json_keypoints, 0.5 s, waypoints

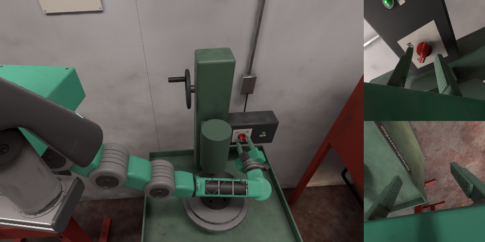R 403 14 181, 0 0 -100, 0 -100 0, 104. L 548 594 278, -17 99 0, -67 -12 -73, 44. Base. Camera 383 -106 1034, -11 72 -68, 99 12 -3
{"right": {"points": [403.0, 14.3, 301.3, 403.2, 76.2, 181.3, 403.4, -47.8, 181.4]}, "left": {"points": [568.7, 475.8, 278.2, 526.6, 590.2, 254.6, 569.4, 597.8, 301.2]}, "base": [0.0, 0.0, 0.000]}

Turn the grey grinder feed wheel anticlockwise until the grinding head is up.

{"right": {"points": [402.8, 14.3, 301.6, 403.1, 76.2, 181.6, 403.2, -47.8, 181.7]}, "left": {"points": [544.0, 413.2, 409.4, 529.1, 534.5, 431.7, 586.7, 520.5, 455.0]}, "base": [-0.1, 0.1, 0.000]}
